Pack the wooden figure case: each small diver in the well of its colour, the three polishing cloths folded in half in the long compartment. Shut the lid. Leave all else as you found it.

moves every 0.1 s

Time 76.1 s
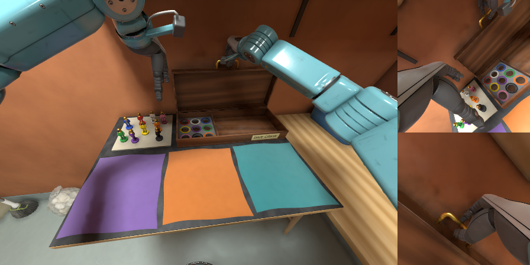C543 R531541405493579561491438578011t515528624i515564625m507544569e583540303 L474542343500600500505500400096t515512623i521394624m504394625e413520291 E497543

Rm500500502
Rm500500502
Rm500500502
Rm500500502
R500501500m500500502
Rm500500502
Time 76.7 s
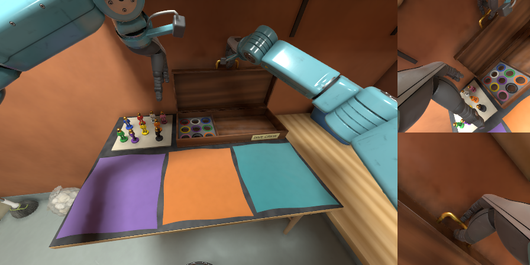C543 R531541404493579561491438578011t515528624i516565625m507544572e583540303 L474542343500600500505500400096t515512623i521394624m504394625e413520291 E497543

hold
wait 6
R500499499
R500496498
R501494497
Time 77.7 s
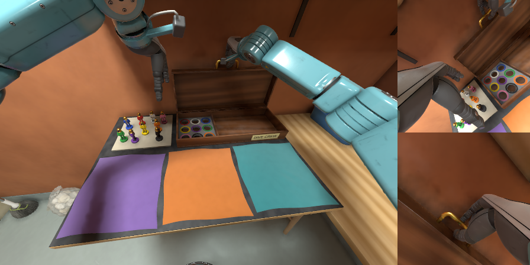C543 R531541404493579561491438578011t515528624i516565625m507544574e583540303 L474542343500600500505500400096t515512623i521394624m504394625e413520291 E497543

R501493497
R500494497
R500495497
R501494492
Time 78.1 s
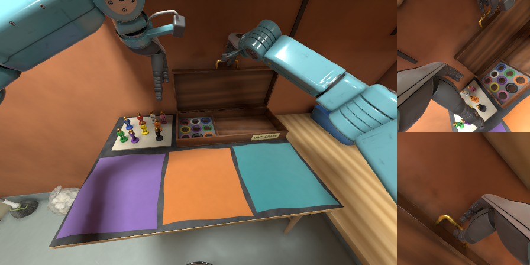C543 R531539403493579561491438578011t515528624i516565625m507544574e584539302 L474542343500600500505500400096t515512623i521394624m504394625e413520291 E497543

R501493486
R502492475
R504493466499499499500
R511500465496496499500
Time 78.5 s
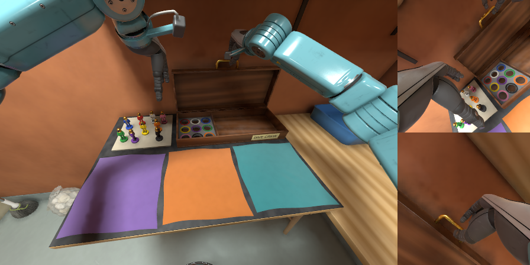C543 R532535393493579561491438578011t515528624i516565625m507544574e591538300 L474542343500600500505500400096t515512623i521394624m504394625e413520291 E497543

R517508470493492498500
R521514476491489498500
R522515481491488498500
R522517485491488498500
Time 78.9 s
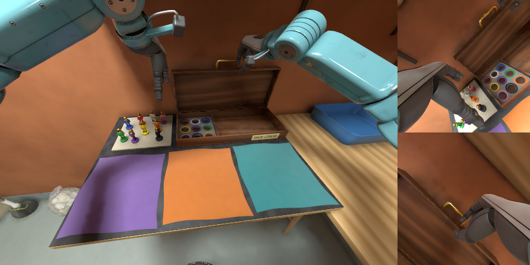C543 R540540382487585551478447582011t515528624i516565625m507544574e603539293 L474542343500600500505500400096t515512623i521394624m504394625e413520291 E497543

R521518486490488498500
R521519485490488497500
R520520484491488497500
R520523483491488496500
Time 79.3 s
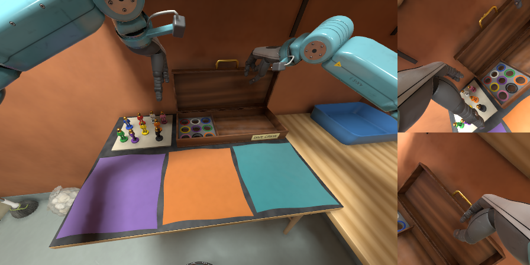C543 R548547375484591539464458583011t515528624i516565625m507544574e611540286 L474542343500600500505500400096t515512623i521394624m504394625e413520291 E497543

R519524483491488496500
R515523486493489496500e511501489
R510517491495493497500e509490490
Re505489494
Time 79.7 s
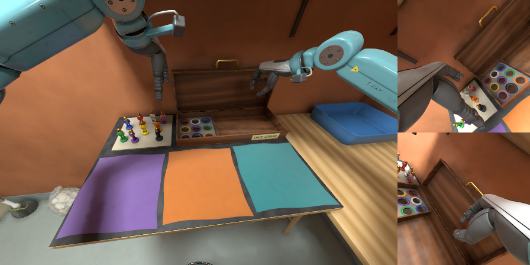C543 R555557368484595526448470580011t515528624i516565625m507544574e616540282 L474542343500600500505500400096t515512623i521394624m504394625e413520291 E497543

hold
R500501500
hold
R500500500
L500501500t500497501i500503501m500503500
L499504501t500492501i500508501m500509500
